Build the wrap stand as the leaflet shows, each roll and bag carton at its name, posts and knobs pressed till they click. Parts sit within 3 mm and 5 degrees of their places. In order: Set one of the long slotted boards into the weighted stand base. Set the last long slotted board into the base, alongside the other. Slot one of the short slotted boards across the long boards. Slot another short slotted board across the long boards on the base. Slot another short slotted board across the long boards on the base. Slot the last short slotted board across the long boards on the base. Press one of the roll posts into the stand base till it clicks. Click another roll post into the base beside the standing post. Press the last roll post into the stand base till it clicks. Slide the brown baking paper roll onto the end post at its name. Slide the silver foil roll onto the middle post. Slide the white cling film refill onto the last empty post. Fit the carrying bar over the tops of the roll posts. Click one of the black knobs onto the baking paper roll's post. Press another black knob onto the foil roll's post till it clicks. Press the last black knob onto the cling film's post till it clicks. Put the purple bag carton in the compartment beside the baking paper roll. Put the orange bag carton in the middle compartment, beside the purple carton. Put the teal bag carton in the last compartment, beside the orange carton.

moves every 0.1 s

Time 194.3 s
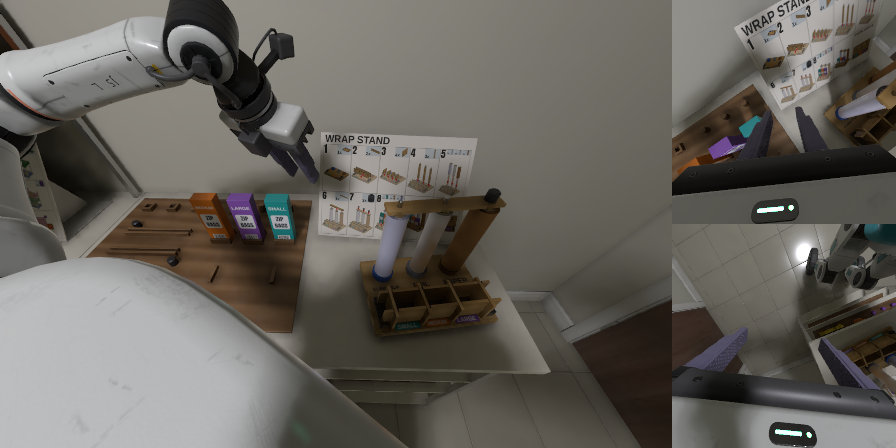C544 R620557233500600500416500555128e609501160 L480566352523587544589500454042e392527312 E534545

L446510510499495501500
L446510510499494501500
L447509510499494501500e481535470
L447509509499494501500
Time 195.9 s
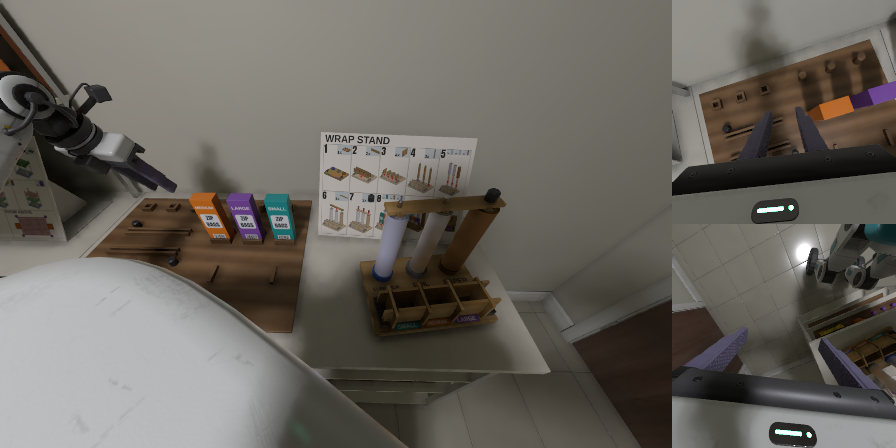C544 R620557233500600500416500555128e609501160 L387587367508590543599499483042e376563273 E534545

L454528508500495501500e500503495
L455529508500495501500e500502497
L456530508500496501500e501501501
L456530508499496501500e501500505
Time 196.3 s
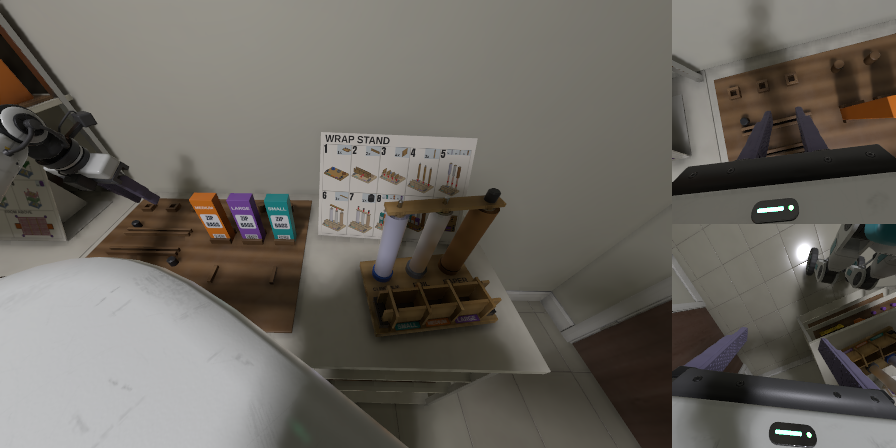C544 R620557233500600500416500555128e609501160 L367600370505591542599500490042e376564273 E534545

L455529509499495501500e501497509
L456528509500495501500e502497512
L459527509500495501500e503495516
L466523507500496501500e502494517
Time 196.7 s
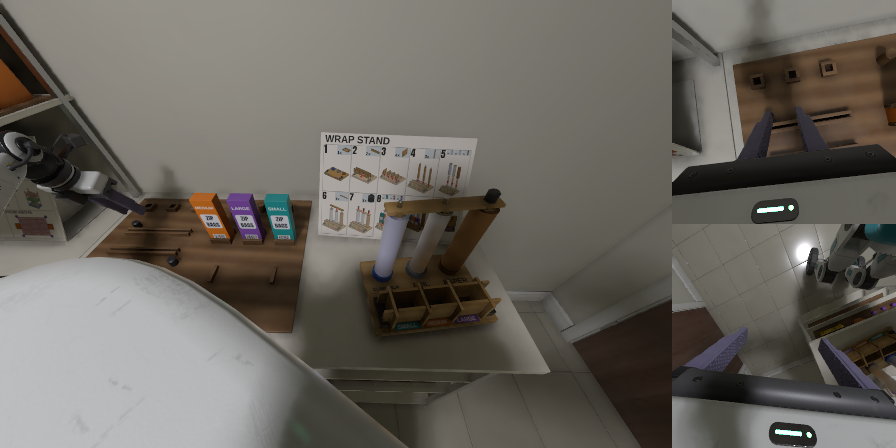C544 R620557233500600500416500555128e609501160 L347613373502591541600500497042e377562278 E534545

L475516506e502495514
L486508504500498501500
L495502502
L499500501
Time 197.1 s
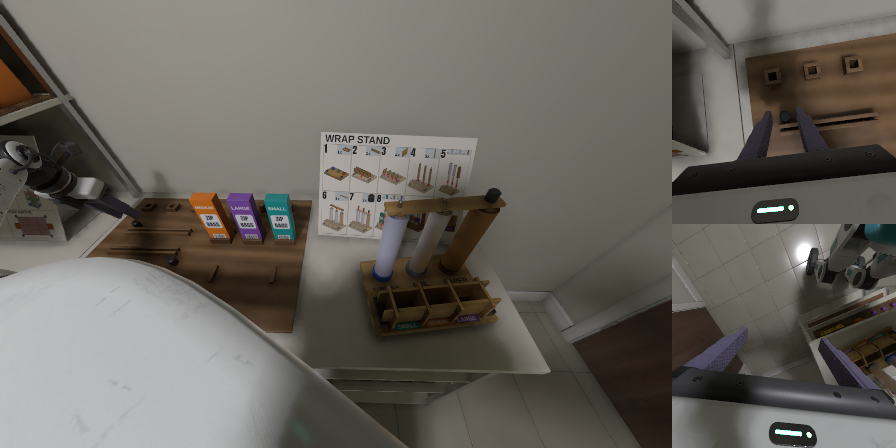C544 R620556233500600500416500555128e609501160 L340617375500592540600500499042e378560283 E534545

hold
hold
L500506500
L500512500
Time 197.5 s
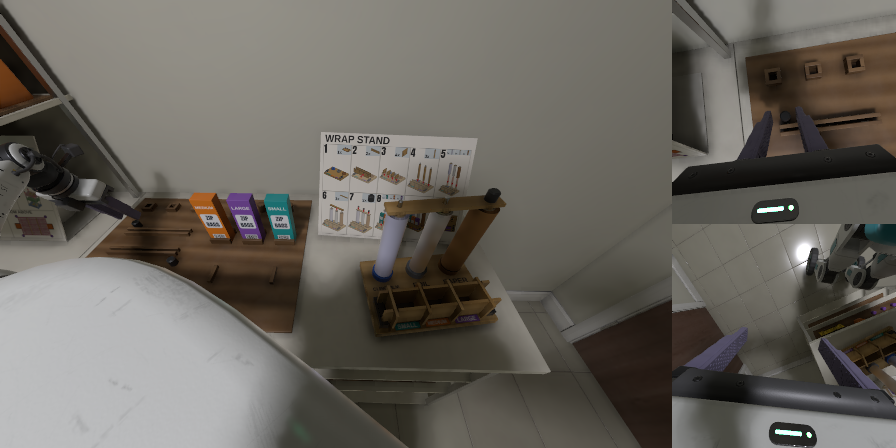C544 R620556233500600500416500555128e609501160 L340618375500591540600501500042e378561283 E534545

L500516501
L500517501
L501515500
L501512499501501500460
